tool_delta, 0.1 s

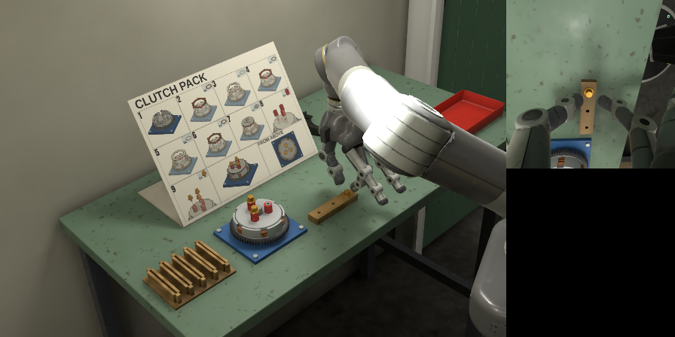R 149 837 1208, 5 100 -6, 66 -8 -75, 22, tips 0 -24 176, 30 123 159, 0 21 178, -30 124 157. Base. Camera 897, -4 55 84, 100 7 0

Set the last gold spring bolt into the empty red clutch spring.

R500499517500500500501t500500500i500502498m500500500r500501500 B500500500
